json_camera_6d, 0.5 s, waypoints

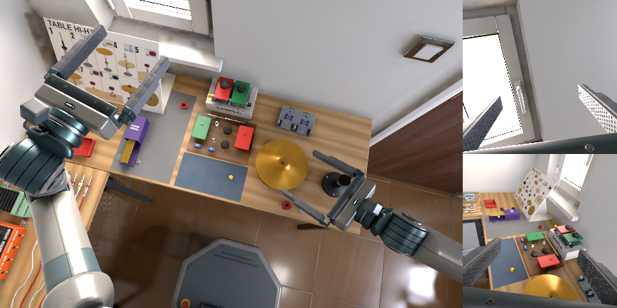R 190 53 736, -69 -46 57, 65 -73 20, 128. L -185 -194 501, 47 -82 32, 88 46 -11, 128. Base. Camera 1051, 1 -28 -96
{"right": {"position": [0.190, 0.053, 0.736], "rotation": [-0.326, -0.505, -0.799, 0.650, -0.733, 0.198], "gripper": 0.128}, "left": {"position": [-0.185, -0.194, 0.501], "rotation": [0.056, -0.332, -0.942, 0.882, 0.458, -0.109], "gripper": 0.128}, "base": [0.000, 0.000, 0.000]}

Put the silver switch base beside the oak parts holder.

{"right": {"position": [0.211, 0.091, 0.777], "rotation": [-0.452, -0.595, -0.665, 0.641, -0.735, 0.221], "gripper": 0.128}, "left": {"position": [-0.182, -0.195, 0.501], "rotation": [0.057, -0.323, -0.945, 0.878, 0.467, -0.107], "gripper": 0.128}, "base": [0.000, 0.000, 0.000]}
